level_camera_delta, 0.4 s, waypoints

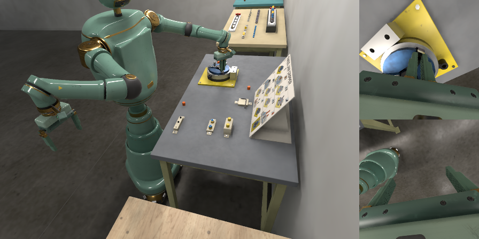R -476 531 602, 0 100 0, -44 0 -90, 110. L 220 701 1370, -1 100 0, -93 -1 -38, 8. Base. Camera 805, -6 63 77, 100 10 0

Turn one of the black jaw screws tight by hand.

R500500500 L500500500500610500492 B500500500
